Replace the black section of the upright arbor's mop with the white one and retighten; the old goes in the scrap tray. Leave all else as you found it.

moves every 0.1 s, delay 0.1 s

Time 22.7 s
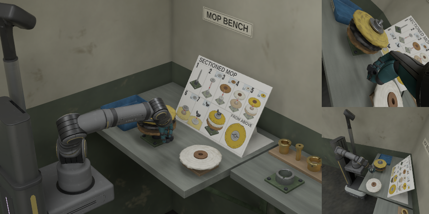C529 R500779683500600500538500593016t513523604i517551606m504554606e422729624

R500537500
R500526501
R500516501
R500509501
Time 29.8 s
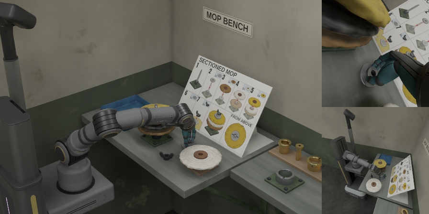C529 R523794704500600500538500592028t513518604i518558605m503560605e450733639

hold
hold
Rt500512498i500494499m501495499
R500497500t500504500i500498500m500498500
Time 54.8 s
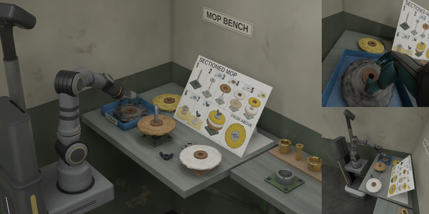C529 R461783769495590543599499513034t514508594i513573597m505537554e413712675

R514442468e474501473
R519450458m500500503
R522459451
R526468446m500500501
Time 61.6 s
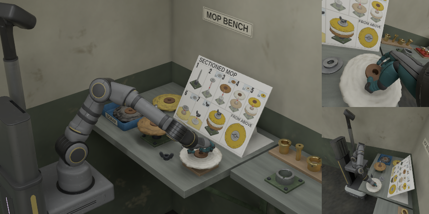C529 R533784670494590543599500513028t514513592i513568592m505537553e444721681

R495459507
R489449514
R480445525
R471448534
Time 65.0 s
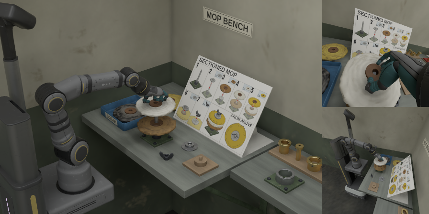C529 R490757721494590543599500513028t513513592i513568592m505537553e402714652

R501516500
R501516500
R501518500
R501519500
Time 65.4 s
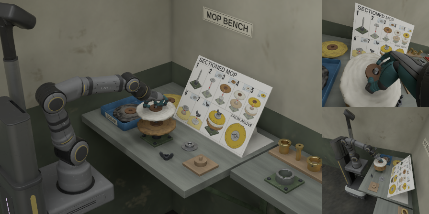C529 R490763721494590543599500513027t513513592i514568592m505537553e402714652

R500521500
R500520500
R500519500
R501517499
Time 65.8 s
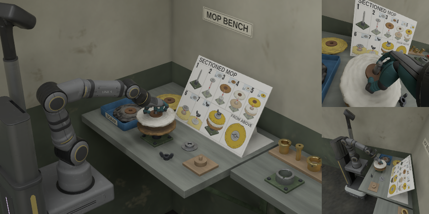C529 R490769721495590543599500513027t513513592i514568592m505537553e403714652

R501511499
hold
hold
R500501500
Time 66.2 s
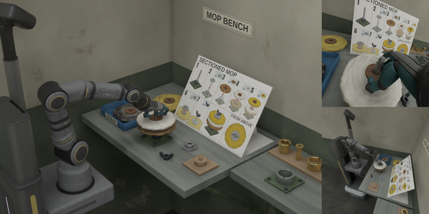C529 R490773721494590543599500513027t513513592i514569593m505537553e404713653

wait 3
Rt500509498i501489497
R501499500t500499500i500499500
R501496500i500501501
R501491500t499498500i500502503
R500479500t500497501i500503504
R500469500t500493504i500504504m500499504
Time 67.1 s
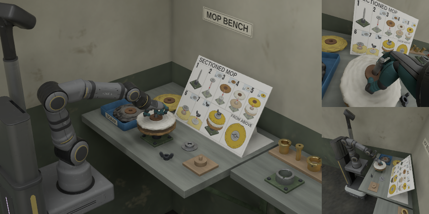C529 R490771721494590543599500513029t513512592i514570595m505537553e403714653

R501461501i499502501m500498506
R501462503t500496502m500499508
R504473515i499501499
R507488529m500501504
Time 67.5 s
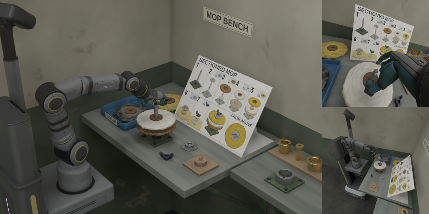C529 R490759722495590543599500513036t513505596i513573596m505536559e402714652

R510504545
R512514556
R513520562
R514523564
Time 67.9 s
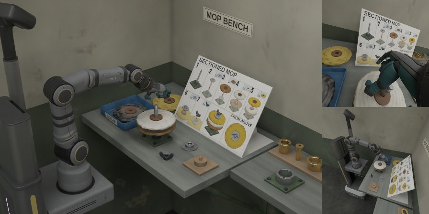C529 R493760737494590543599500513037t513505595i513574596m505537562e408712660

R514524565
R514525565
R513526564
R513527563
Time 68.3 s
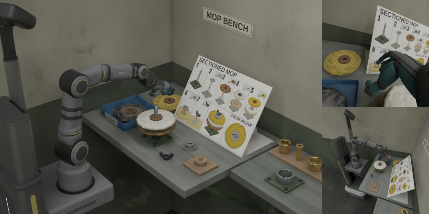C529 R498768758494590543599501513037t513505595i513574596m505537562e419712676

R513528562
R514529562e523526553
R513531561
R513531558
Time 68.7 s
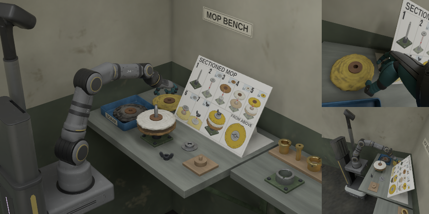C529 R502777780494590543599501513037t513505595i513574596m505537562e429719693

R510529547
R507525534
R504516519
hold
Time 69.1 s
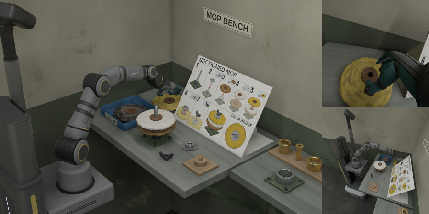C529 R505787795494590543599501513037t513505595i513574596m505537562e434730707

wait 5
R501499499
hold
hold
R501504499
R501509499
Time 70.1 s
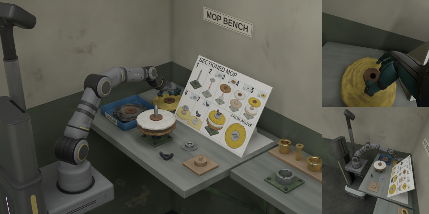C529 R505788796494590543599500513037t513505595i513574596m505537562e435731709

R501512499
R500511499
R500509499
R500508499
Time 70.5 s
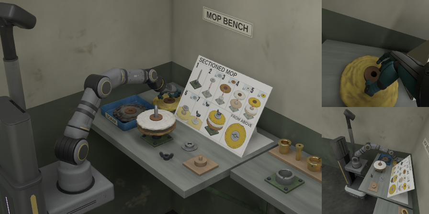C529 R505791796494590543599500513037t513505595i513574596m505537562e435732710

hold
hold
hold
Rt500504496i500494495
Rt501511495i501489495
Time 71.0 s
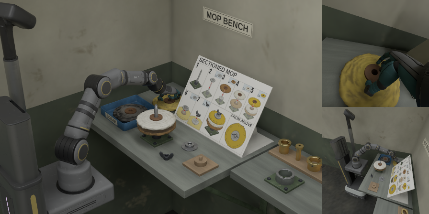C529 R505793796494590543599500513037t513505595i513574596m505537562e435732710

Rt500507500i501493500m500500499
Rt501513498i502489497m500500497
Rt500511498
Rt500512497i501489496m500500497
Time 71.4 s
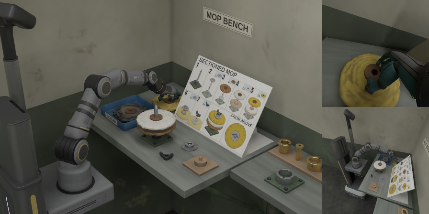C529 R505793796495590543599500513028t513511593i513567594m505537561e435732710

Ri501488496m500500497
Rt501513497i502487496
Ri502487495m500500497
Rt501514497i502486495
hold
R501499500t501516496i502485494m500501498
hold
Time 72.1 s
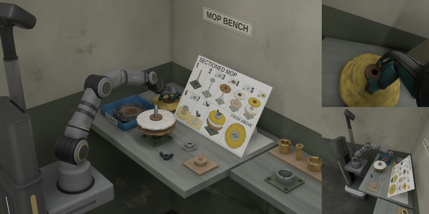C529 R505793796494590543599500513028t513511593i513567593m505537555e435732710

hold
Rt501518493i503483492m500500499
hold
Rt500520493i503481492m500500499
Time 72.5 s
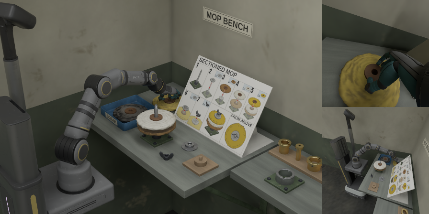C529 R505793796494590543599500513028t514511592i513567592m505538554e435732710

hold
hold
R500497499
R500496499
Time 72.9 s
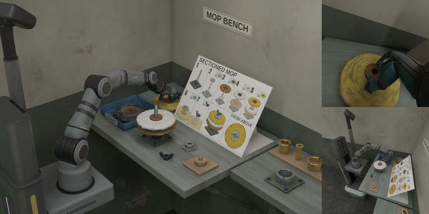C529 R505793796494590543599500513028t514512592i513568592m505538553e435733710

R500494499
R500490499
R500480499
R498468497
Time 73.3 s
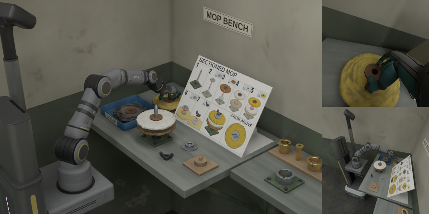C529 R505792796494590543599500513028t514512592i513568592m505538553e435732710

R493454492
R486445485
R478443477
R472447469
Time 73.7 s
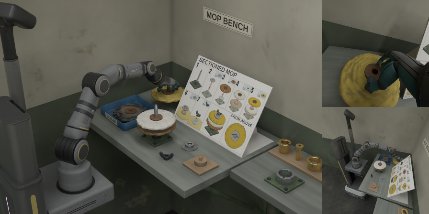C529 R503779794495590543599500513028t514512592i513568592m505538553e433728706

R468453462
R467458456
R468464451
R470469446
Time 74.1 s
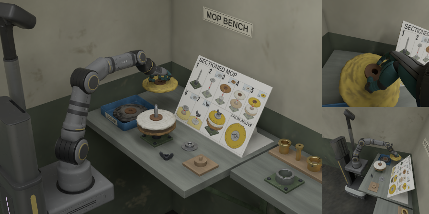C529 R493762783495590544599499513028t514512592i513568592m505538553e424717692

R474474442
R479477438
R487482435
R494485433
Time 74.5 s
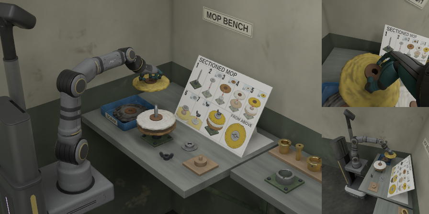C529 R484752764495590544599499513028t514512592i513568592m505538553e416711673

R503489432
R509492432
R515497434
R518501437
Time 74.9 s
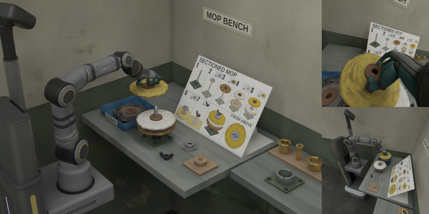C529 R483748742495590544599499513028t514512592i513568592m505538553e409712656

R517505448t499518493
R514508462
R509507478
hold
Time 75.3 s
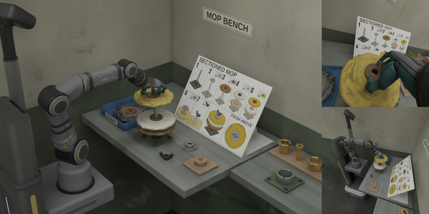C529 R489749723494590544599500513028t514513592i513568592m505538553e405715647

hold
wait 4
R501500501
hold
hold
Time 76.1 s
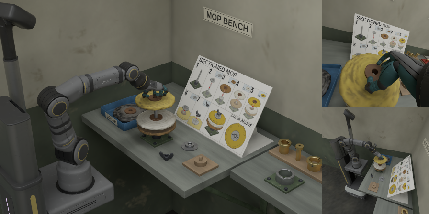C529 R490750721494590543599500513028t514513592i513568592m505538553e405715647

hold
R502503500
R503506500
R503510500
R502512500
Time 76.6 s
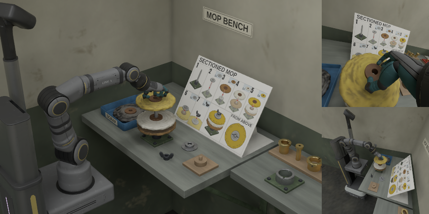C529 R490752721495590543599500513028t514513592i513568592m505538553e405715647

R501513499
R500513499t498518493i504480492
R500513500
R501513500
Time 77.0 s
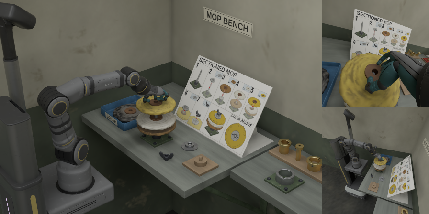C529 R490756721494590543599500513028t513513592i513568592m505538553e405715647

R501513500
R501513500
R501514500
R501516500
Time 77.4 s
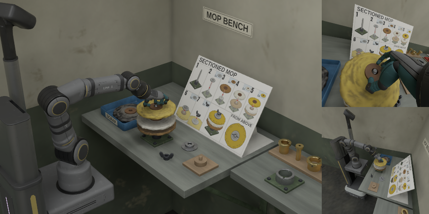C529 R490761721495590543599500513027t512513592i514568592m505538553e405715647

R501516500
R500514500
R501509500
hold
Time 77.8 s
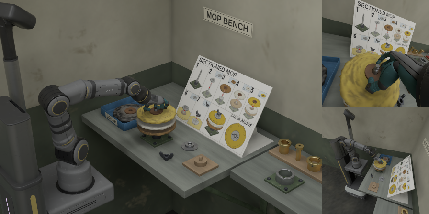C529 R490766721495590543599500513027t512513592i514568592m505538553e405715648

hold
hold
Rt500510497i501489497
R500499500t499500500i500499500
R500496500t499499500i500501501
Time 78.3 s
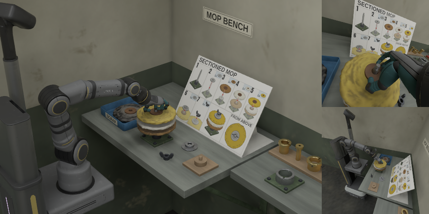C529 R490766721494590543599500513027t513513592i514568592m505538553e405715648

R500491500t498498501i500502503
R501483500t500497501i500503504e501502495
R501476500t500494503i499504504m500499504
R501471500t501494503i499502501m500498506
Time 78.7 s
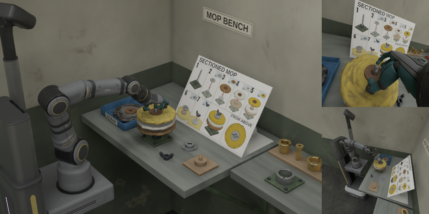C529 R490764721494590543599500513030t511511593i514571595m505538553e405715648

R501471500i499501500m500499506
R501479500i499501499m500500505
Rm500501504
hold
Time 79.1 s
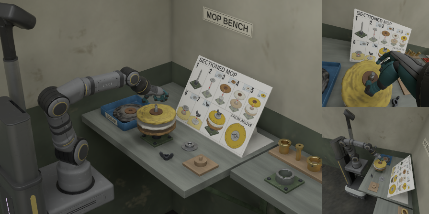C529 R490755721495590543599500513037t512505596i513573596m505536559e405715647

hold
Rm500500501
hold
Ri500501501m500500501
Rt501497504i501504505m499501510
Rt502491507i503510508m499508526
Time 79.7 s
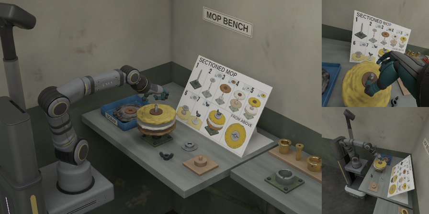C529 R490754721495590543599500513038t512505596i513574597m505537563e405715647

Rt502487507i504510507m498531539
Rt500488504i504507504m499550532
Rt500494501m499539518
Rt499498500i501503500m500523503
